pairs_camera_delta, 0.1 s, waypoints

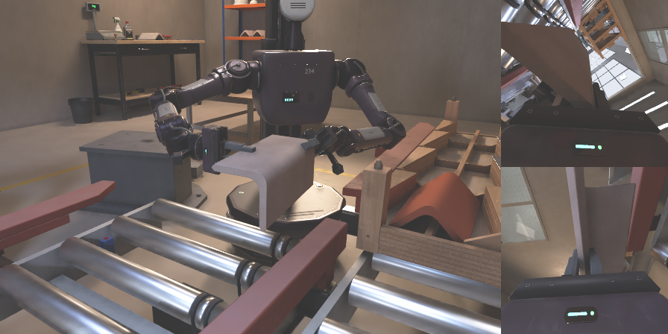R -2 -28 924, 88 16 -45, -1 95 32, 18. L 124 -40 991, -53 19 -83, 64 -55 -54, 30. Camera 919, 0 -95 -31

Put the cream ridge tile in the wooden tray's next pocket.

R: position x=+49 y=-53 z=+30 rotation rx=+0.0 ry=-1.4 rz=+0.0 grip=-18 | L: position x=+51 y=-57 z=+25 rotation rx=-1.0 ry=-1.8 rz=+2.3 grip=-30
